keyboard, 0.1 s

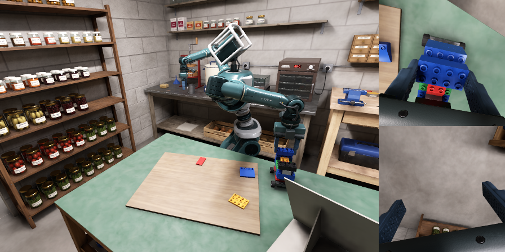R -55 379 1633, 0 100 0, -13 0 -99, 110. L 389 464 725, 0 100 0, 95 0 -31, 63. Base. Camera 597, -2 41 91, 100 5 0

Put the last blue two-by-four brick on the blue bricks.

L> x10
